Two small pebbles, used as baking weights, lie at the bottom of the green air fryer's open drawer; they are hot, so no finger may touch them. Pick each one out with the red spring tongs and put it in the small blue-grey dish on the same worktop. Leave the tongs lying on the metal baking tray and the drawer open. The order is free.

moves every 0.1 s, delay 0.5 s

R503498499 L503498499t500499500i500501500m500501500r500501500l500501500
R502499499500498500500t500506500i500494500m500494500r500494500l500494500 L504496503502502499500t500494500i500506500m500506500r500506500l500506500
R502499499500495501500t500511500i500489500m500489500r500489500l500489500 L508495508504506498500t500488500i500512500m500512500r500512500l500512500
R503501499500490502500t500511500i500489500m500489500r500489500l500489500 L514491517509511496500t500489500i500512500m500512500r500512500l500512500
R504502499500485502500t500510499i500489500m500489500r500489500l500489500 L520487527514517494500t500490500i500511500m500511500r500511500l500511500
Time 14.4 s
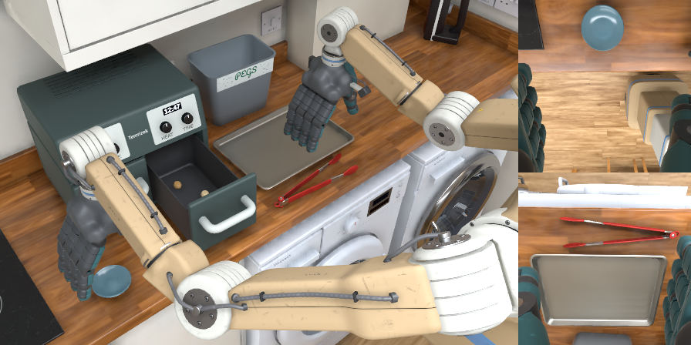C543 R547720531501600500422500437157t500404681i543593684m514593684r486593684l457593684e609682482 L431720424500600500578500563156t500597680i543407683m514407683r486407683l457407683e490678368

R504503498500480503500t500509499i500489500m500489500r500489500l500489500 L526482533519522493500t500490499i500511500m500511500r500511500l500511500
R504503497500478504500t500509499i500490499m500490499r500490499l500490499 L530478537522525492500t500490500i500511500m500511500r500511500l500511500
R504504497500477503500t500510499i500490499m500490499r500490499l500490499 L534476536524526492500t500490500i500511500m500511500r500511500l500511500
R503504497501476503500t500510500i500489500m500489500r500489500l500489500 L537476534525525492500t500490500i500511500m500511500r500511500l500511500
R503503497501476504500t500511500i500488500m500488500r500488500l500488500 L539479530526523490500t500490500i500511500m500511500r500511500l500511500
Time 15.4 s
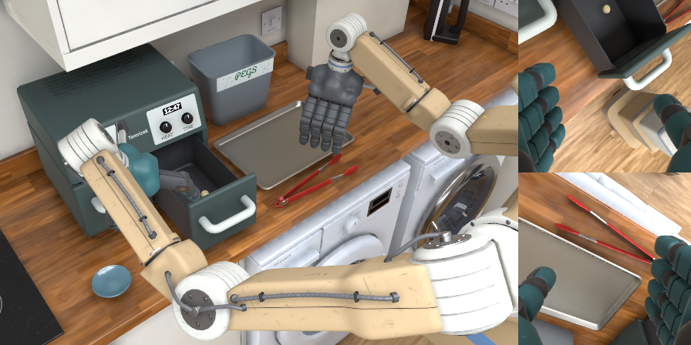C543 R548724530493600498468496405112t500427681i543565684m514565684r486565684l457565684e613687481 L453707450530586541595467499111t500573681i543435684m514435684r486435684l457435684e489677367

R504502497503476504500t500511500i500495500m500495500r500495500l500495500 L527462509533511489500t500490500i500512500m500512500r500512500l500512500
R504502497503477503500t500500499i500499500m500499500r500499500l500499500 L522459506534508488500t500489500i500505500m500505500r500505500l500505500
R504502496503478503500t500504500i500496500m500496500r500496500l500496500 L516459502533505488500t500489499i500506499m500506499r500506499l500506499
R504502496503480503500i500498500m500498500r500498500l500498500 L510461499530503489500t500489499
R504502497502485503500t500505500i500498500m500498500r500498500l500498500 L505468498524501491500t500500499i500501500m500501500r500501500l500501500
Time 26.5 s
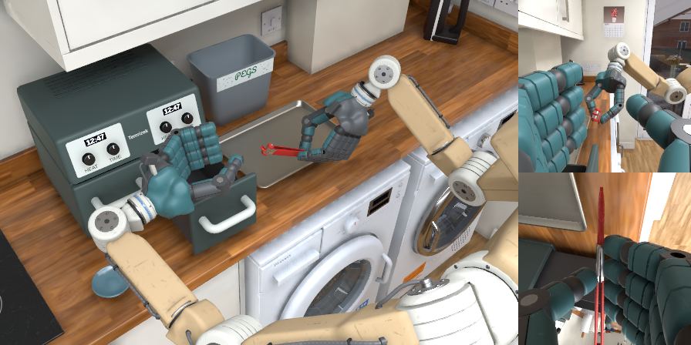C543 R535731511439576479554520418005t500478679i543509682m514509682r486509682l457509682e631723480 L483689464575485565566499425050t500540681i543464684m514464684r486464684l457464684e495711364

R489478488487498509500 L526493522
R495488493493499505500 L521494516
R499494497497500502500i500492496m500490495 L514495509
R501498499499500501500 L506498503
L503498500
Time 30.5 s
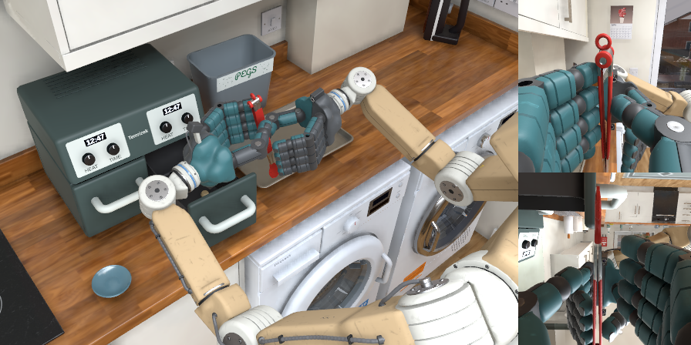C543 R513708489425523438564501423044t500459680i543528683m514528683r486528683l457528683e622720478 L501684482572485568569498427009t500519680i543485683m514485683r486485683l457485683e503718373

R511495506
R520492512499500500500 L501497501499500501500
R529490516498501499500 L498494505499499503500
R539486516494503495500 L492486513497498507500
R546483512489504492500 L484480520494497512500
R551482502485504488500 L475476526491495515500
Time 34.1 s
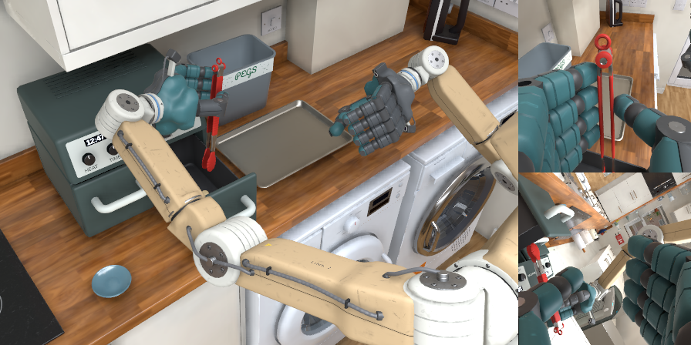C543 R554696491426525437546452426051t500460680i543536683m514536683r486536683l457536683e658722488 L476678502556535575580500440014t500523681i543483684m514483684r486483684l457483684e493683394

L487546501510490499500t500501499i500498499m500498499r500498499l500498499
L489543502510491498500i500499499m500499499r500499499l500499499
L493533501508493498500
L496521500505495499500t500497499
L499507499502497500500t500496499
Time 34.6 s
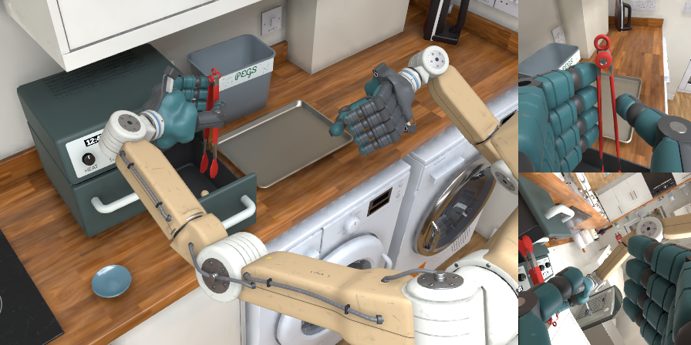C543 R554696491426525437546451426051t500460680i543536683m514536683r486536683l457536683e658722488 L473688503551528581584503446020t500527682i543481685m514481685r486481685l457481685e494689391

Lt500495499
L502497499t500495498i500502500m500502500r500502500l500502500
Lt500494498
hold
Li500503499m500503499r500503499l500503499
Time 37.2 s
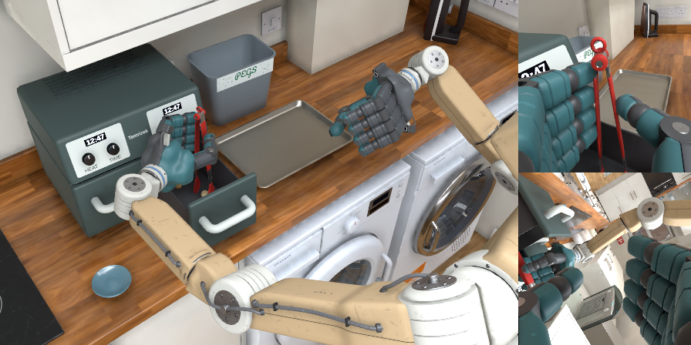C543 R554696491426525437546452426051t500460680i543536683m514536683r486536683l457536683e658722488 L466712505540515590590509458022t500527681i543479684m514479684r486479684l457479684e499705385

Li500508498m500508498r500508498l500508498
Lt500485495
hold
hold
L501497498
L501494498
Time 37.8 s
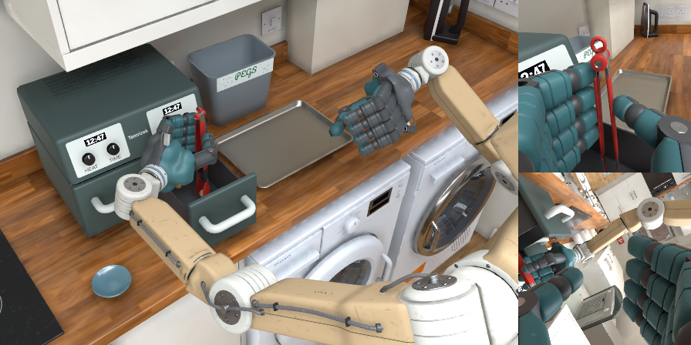C543 R554696491426525437546451426051t500460680i543536683m514536683r486536683l457536683e658722488 L466712505540515590590508458015t500522679i543481683m514481683r486481683l457481683e499705386

L502489497
L502479496
L501469495
L500459493
L500455492
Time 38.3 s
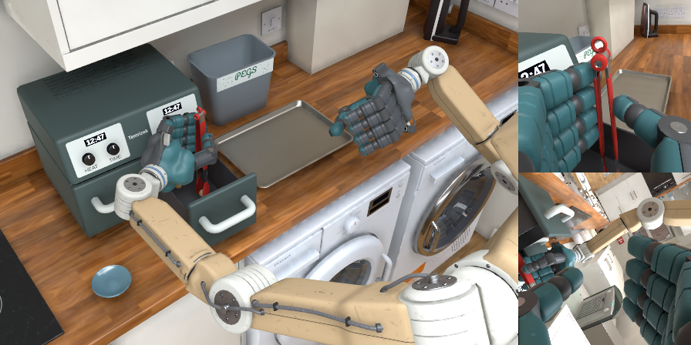C543 R554696491426525437546452426051t500460680i543536683m514536683r486536683l457536683e658722488 L466712505540515590590508458015t500522679i543481683m514481683r486481683l457481683e499705386

L500455491
L501460492
L500470494
L501480496
L501490497
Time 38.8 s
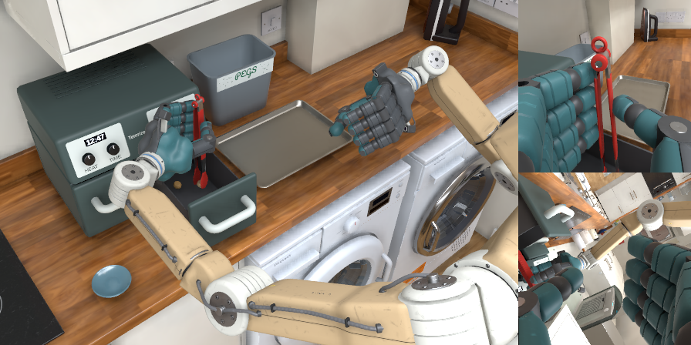C543 R554696491426525437546451426051t500460680i543536683m514536683r486536683l457536683e658722488 L466700503540516590590509458015t500522679i543481683m514481683r486481683l457481683e497703383

hold
hold
L502498499
hold
hold
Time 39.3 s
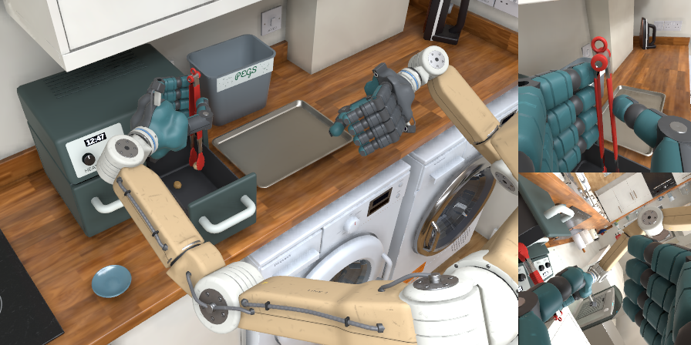C543 R554696491426525437546451426051t500460680i543536683m514536683r486536683l457536683e658722488 L465682500540516590590508458015t500522679i543481683m514481683r486481683l457481683e493698382

L497496493500499501500
L491493486500498501500
L483490476500497500500
L476487468499496500500
L470485461499496500500
L468483457499495500500
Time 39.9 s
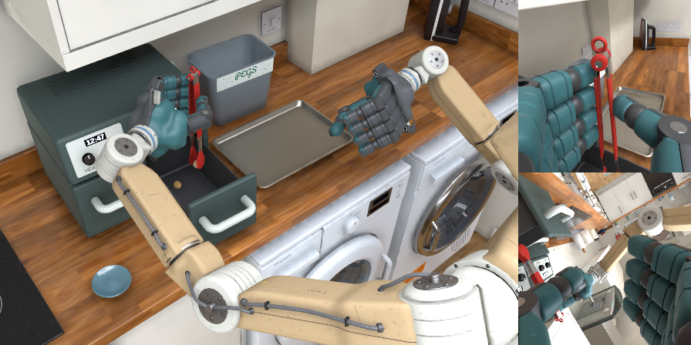C543 R554696491426525437546452426051t500460680i543536683m514536683r486536683l457536683e658722488 L465682500540515590590508458015t500522679i543481683m514481683r486481683l457481683e493697381

L467487457499494501500
L468492458499494501500
L469504461499494500500
L472515464499494500500
L475528468500495501500
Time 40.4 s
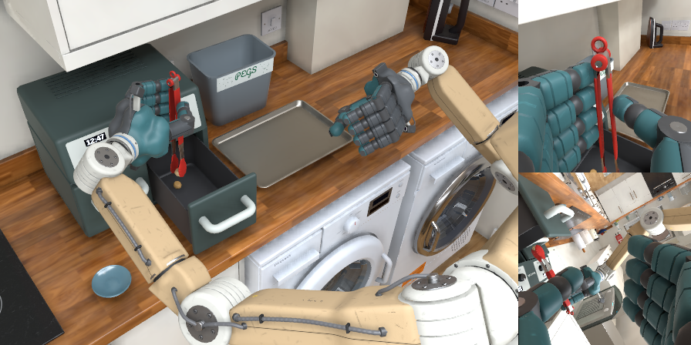C543 R554696491426525437546452426051t500460680i543536683m514536683r486536683l457536683e659722488 L454677487535517592593509463015t500522679i543481683m514481683r486481683l457481683e487695370

L478536470500497501500t500486495i500507497m500507497r500507497l500507497
L480540472500498500500
L480541474499497500500
L481541474499497500500
L484538476499498500500
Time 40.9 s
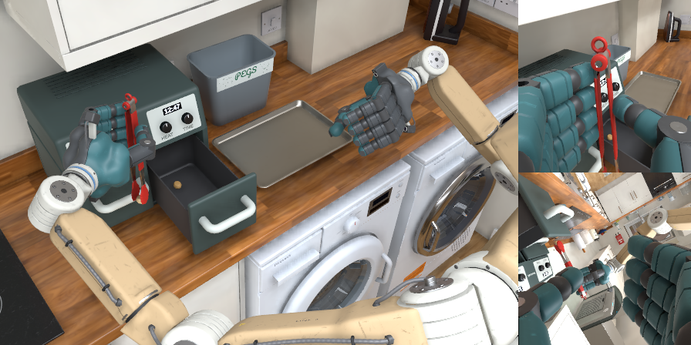C543 R554696491426525438546452426051t500460680i543536683m514536683r486536683l457536683e658722488 L436677464524519595596508474015t500522679i543481683m514481683r486481683l457481683e483692353

L489532482
L494526489499499501500
L499518495
L501513498
L502508499500499500500
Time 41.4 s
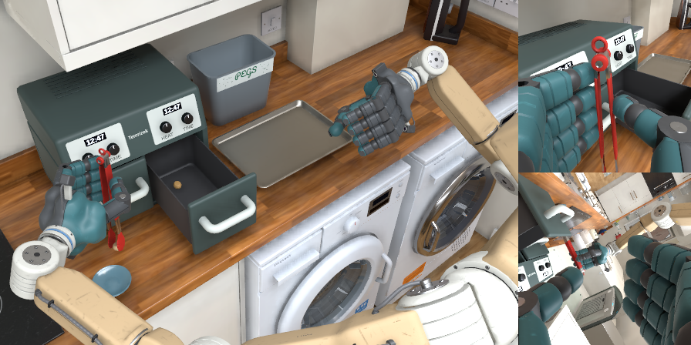C543 R554696491426525438546452426051t500460680i543536683m514536683r486536683l457536683e658722488 L424698450519520596597509479014t500522679i543482683m514482683r486482683l457482683e484696345

L503504499
hold
hold
hold
L504498499t500489496i500506498m500506498r500506498l500506498
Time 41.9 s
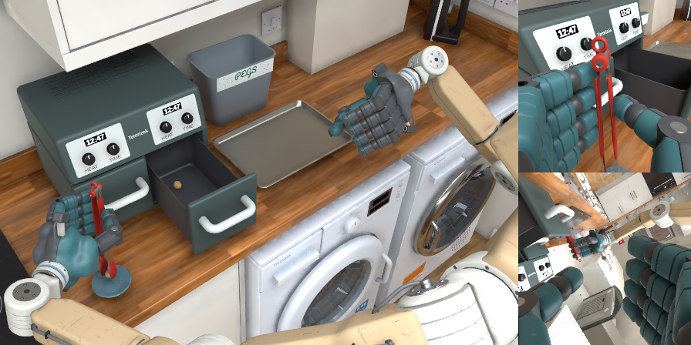C543 R554696491426525438546451426051t500460680i543536683m514536683r486536683l457536683e659722488 L418714443517520596598509480014t500522679i543482683m514482683r486482683l457482683e485697348

Lt500493498i500504499m500504499r500504499l500504499
L505497498t500496499i500503499m500503499r500503499l500503499
L507496498t500497499i500502499m500502499r500502499l500502499
L507496498t500498500i500501500m500501500r500501500l500501500
L505496498
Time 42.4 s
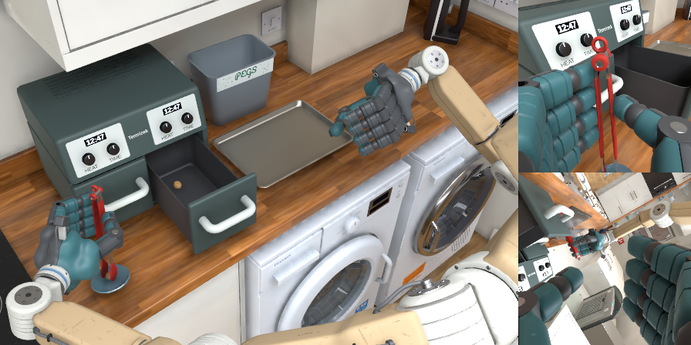C543 R554696491426525438546452426051t500460680i543536683m514536683r486536683l457536683e658722488 L418716443517520597598509481014t500522679i543482683m514482683r486482683l457482683e485698348

Lt500498500
Li500501499m500501499r500501499l500501499
Lt500498499
Li500501500m500501500r500501500l500501500
hold
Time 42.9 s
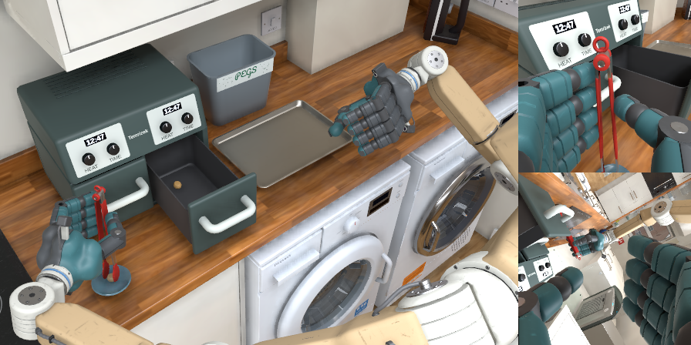C543 R554696491426525437546451426051t500460680i543536683m514536683r486536683l457536683e658722488 L420716443517520596598509481016t500524680i543481683m514481683r486481683l457481683e486700345

Li500501500m500501500r500501500l500501500
L504497499
L504497500
hold
Li500500499
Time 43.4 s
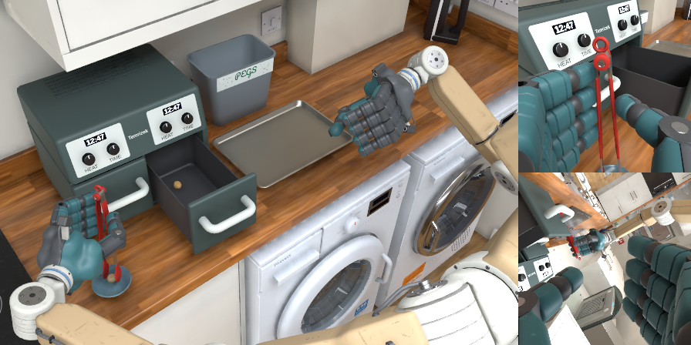C543 R554696491426525438546451426051t500460680i543536683m514536683r486536683l457536683e658722488 L420716442517520596598509481019t500525681i543480683m514480683r486480683l457480683e486700345

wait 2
Lt500498500m500501500r500501500l500501500
hold
L503495499
L503491499
L504485501
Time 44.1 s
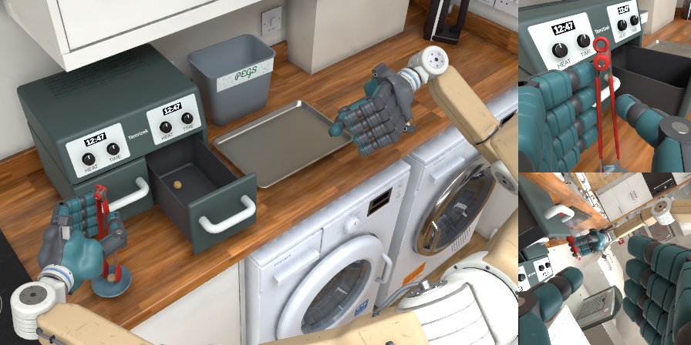C543 R554696491426525438546452426051t500460680i543536683m514536683r486536683l457536683e658722488 L420716443517520596598509481019t500525680i543480683m514480683r486480683l457480683e486700345

L507477505
L512470512
L519466521
L524465529
L528465535
L530465537
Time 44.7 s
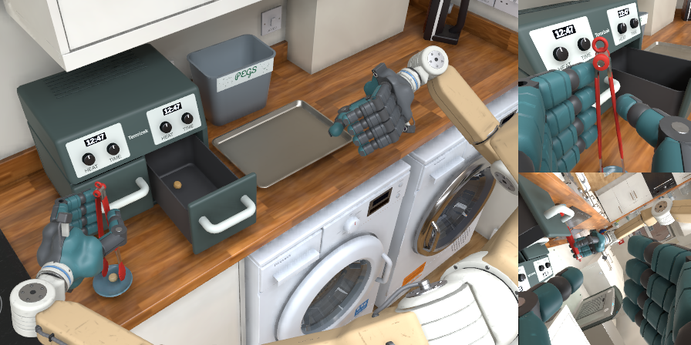C543 R554696491426525437546451426051t500460680i543536683m514536683r486536683l457536683e658722488 L420713443517520596598509481021t500527681i543480684m514480684r486480684l457480684e486699344

L530465537
L530466537501500501500
L530467536502500501500
L531474533506501500500
L531485529510502500500
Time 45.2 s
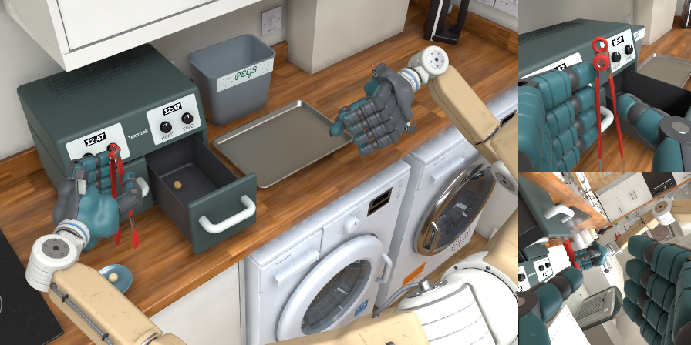C543 R554696491426525437546451426051t500460680i543536683m514536683r486536683l457536683e658722488 L430696456517521596598509481021t500527681i543480684m514480684r486480684l457480684e486699344

L529498524513502501500
L523512518515502501500
L515524513514502500500
L506531511511501500500
L500534510508501500500
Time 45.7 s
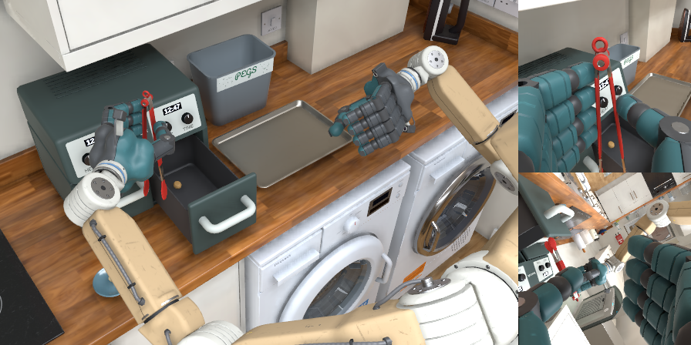C543 R554696491426525437546452426051t500460680i543536683m514536683r486536683l457536683e658722488 L446680477517517597598510481022t500527681i543480684m514480684r486480684l457480684e487701356

L497535509506500500500
L496534508505499500500
L497531507504499500500
L498524506503500500500
L500515504502500500500
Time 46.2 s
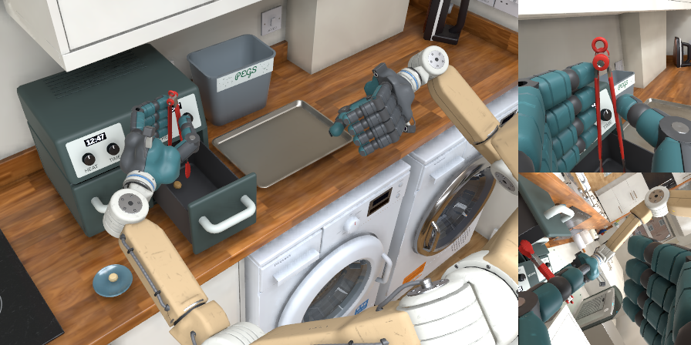C543 R554696491426525438546452426051t500460680i543536683m514536683r486536683l457536683e658722488 L455686487520496598597516481022t500527681i543480684m514480684r486480684l457480684e496714362

L501507502
hold
L501498498500500501500
hold
hold
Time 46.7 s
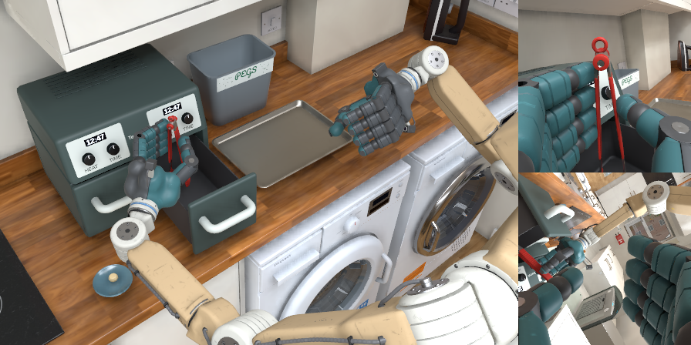C543 R554696491426525438546452426051t500460680i543536683m514536683r486536683l457536683e658722488 L453705492520485597597518482022t500527681i543480684m514480684r486480684l457480684e501716371

hold
hold
hold
L501498498
hold
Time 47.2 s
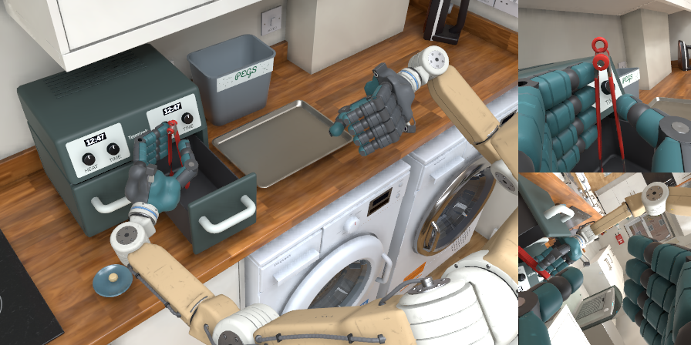C543 R554696491426525438546451426051t500460680i543536683m514536683r486536683l457536683e658722488 L452709493521483596597518483022t500527681i543480684m514480684r486480684l457480684e501716373

hold
L501497499
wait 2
L502499499501499500500
L502501499502499500500
L502506500503499500500
L501508500504499501500
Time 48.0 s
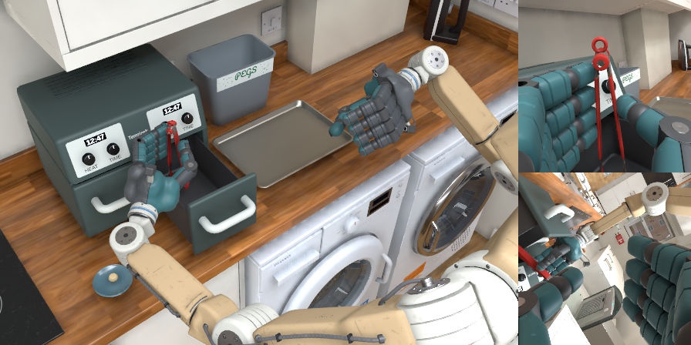C543 R554696491426525437546452426051t500460680i543536683m514536683r486536683l457536683e658722488 L452709493520484597597518483022t500527681i543480684m514480684r486480684l457480684e501715373

L501510501504499501500
L501508501504498500500
L502506500503499500500
L502505499502499500500
L501503499
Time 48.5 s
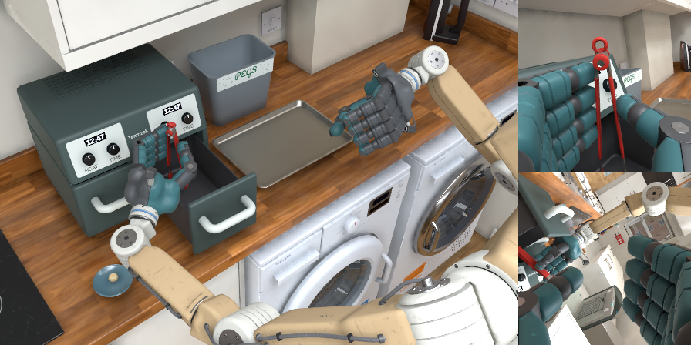C543 R554696491426525437546452426051t500460680i543536683m514536683r486536683l457536683e658722488 L451710493520482596597519484022t500527681i543480684m514480684r486480684l457480684e501716374

hold
hold
hold
Lt500494498i500503499
Lt500488496i500505499m500504499r500504499l500504499
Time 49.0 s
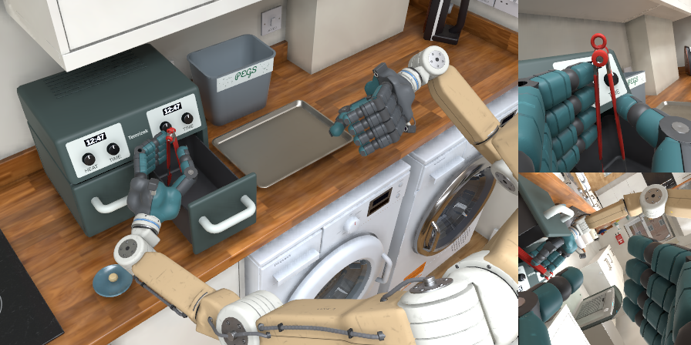C543 R554696491426525438546452426051t500460680i543536683m514536683r486536683l457536683e658722488 L451715494518475595597520487022t500527681i543479684m514479684r486479684l457479684e502714379

Lt500482493i500508497m500507498r500507498l500507498
Lt500479491i500509496m500508497r500508497l500508497
Lt500480492i500509497m500508497r500508497l500508497
Li500508497m500507498r500507498l500507498
Lt500484494
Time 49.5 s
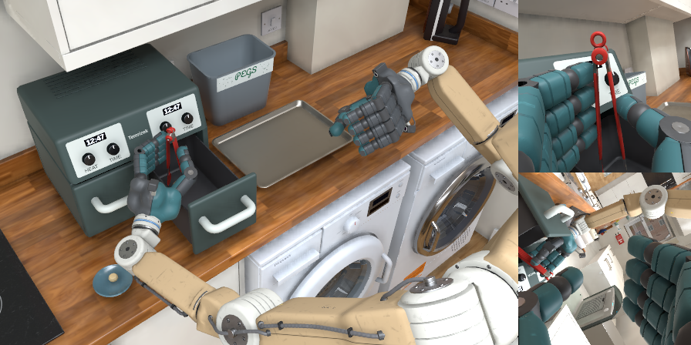C543 R554696491426525437546452426051t500460680i543536683m514536683r486536683l457536683e658722488 L450715494518474595597520488022t500527681i543479684m514479684r486479684l457479684e502714379

Li500508497
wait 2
L502498498
L503496497
L504493496
L504487494499500501500
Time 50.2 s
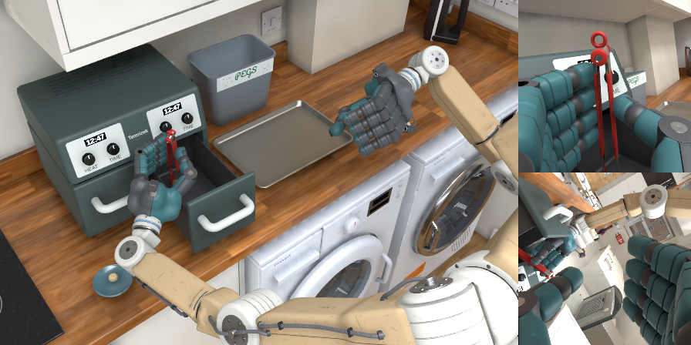C543 R554696491426525438546452426051t500460680i543536683m514536683r486536683l457536683e658722488 L451716494517474595597520488015t500522679i543481683m514481683r486481683l457481683e502714379

L505481494498501501500
L505477493496501500500
L504473493495501500500
L505468493494501499500
L505464493494501499500
L506461492493501499500
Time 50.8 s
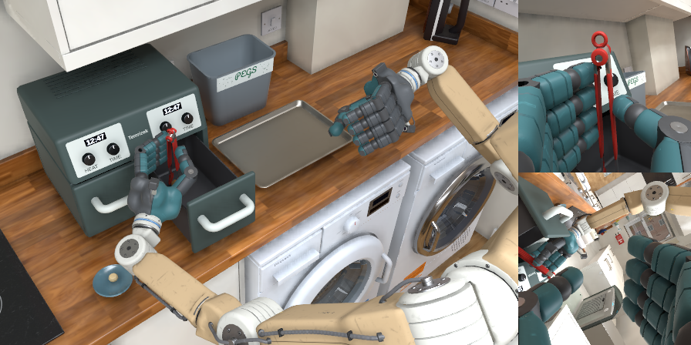C543 R554696491426525437546451426051t500460680i543536683m514536683r486536683l457536683e658722488 L451714493517475595597520487015t500522679i543481683m514481683r486481683l457481683e503716376

L507460491493501499500
L507461491493501499500
L506466492493501499500
L505473495495501499500
L504483497
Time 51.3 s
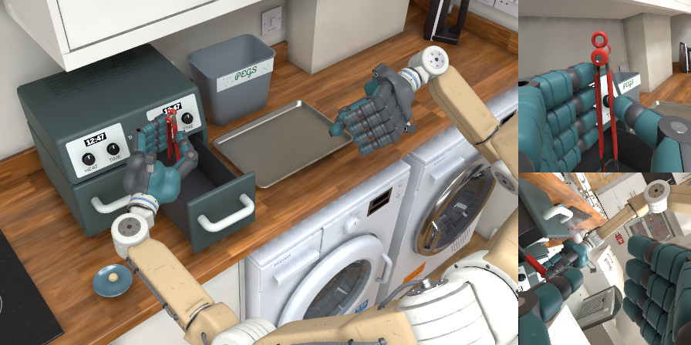C543 R554696491426525437546451426051t500460680i543536683m514536683r486536683l457536683e658722488 L453698490519487597597517483015t500522679i543481683m514481683r486481683l457481683e500717367

L503491498499500500500
Lt500485495i500509497l500508498
hold
hold
hold
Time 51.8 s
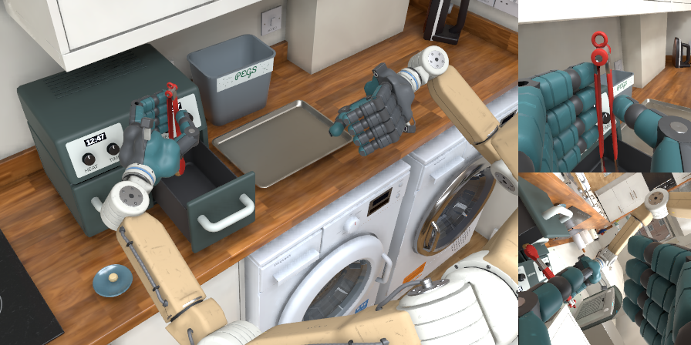C543 R554696491426525437546452426051t500460680i543536683m514536683r486536683l457536683e658722488 L456682486520498598597513480015t500522679i543481683m514481683r486481683l457481683e494711361

hold
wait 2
L498496494499500500500
L492493487
L484489476498499500500
L476487466496499500500
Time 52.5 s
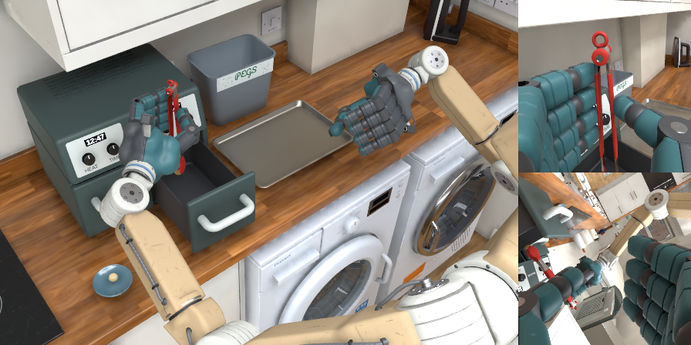C543 R554696491426525437546452426051t500460680i543536683m514536683r486536683l457536683e658722488 L456681486520499598597512480015t500522679i543482683m514482683r486482683l457482683e493710361

L470485459495499500500
L467487457494499500500
L469495459494499501500
L471504462495500501500
L474519466495500500500
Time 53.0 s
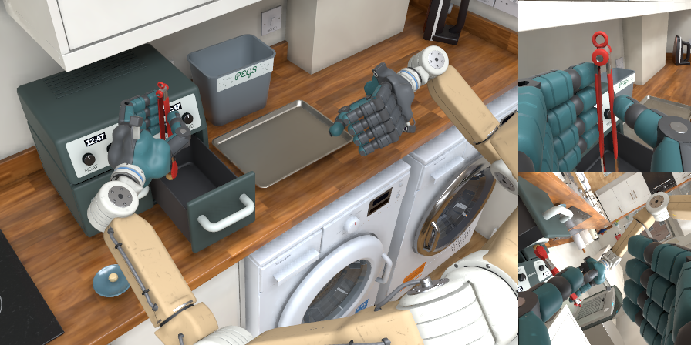C543 R554696491426525437546451426051t500460680i543536683m514536683r486536683l457536683e658722488 L450678479519502598597511481015t500522679i543482683m514482683r486482683l457482683e491707356

L477532469496499500500
L480541471497499500500
L482544472498499500500
L484544474498500500500
L486541477497500501500
